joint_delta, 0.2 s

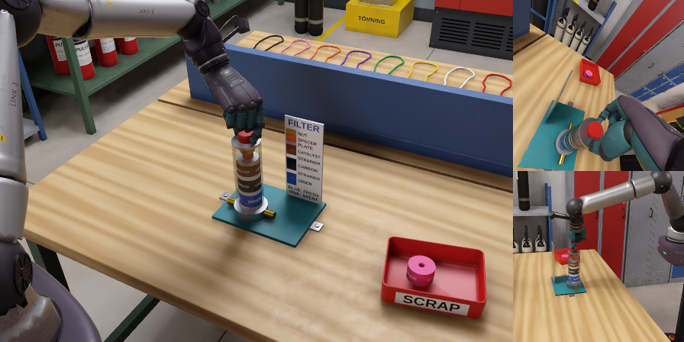R joints -46 56 -45 67 0 78 106, 602 110 205, 0 0 -100, -5 -100 0, 18, tips 16 24 124, 15 69 125, 7 45 63, -10 43 56, -22 42 51. Torso joints 711. Base. Camera -23 -532 762, 58 57 -59, 68 -73 -5

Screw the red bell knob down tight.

R459383532695389190257509t499493500i501506500m500499505r500500503l501498503 B500500500
